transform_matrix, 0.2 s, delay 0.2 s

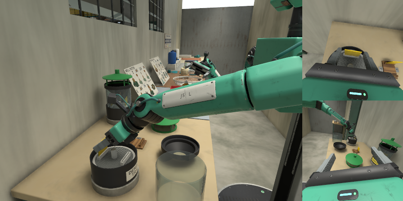R 438 -223 1112, 42 91 -7, 84 -36 40, 110. L 782 384 976, 75 -15 -65, -21 -98 -1, 66. Base. Camera 567 873 1290, 12 -94 -32, -99 -12 -1
right matrix: -0.339 0.843 0.416 0.438 0.228 -0.356 0.906 -0.223 0.913 0.402 -0.071 1.112; gripper: 0.110
left matrix: 0.633 -0.209 0.746 0.782 -0.140 -0.978 -0.155 0.384 0.762 -0.007 -0.648 0.976; gripper: 0.066
base: 0.000 0.000 0.000

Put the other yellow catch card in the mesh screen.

right matrix: -0.340 0.843 0.417 0.438 0.228 -0.356 0.906 -0.223 0.912 0.403 -0.071 1.112
left matrix: 0.634 -0.192 0.749 0.739 -0.128 -0.981 -0.143 0.355 0.763 -0.005 -0.647 1.008; gripper: 0.070
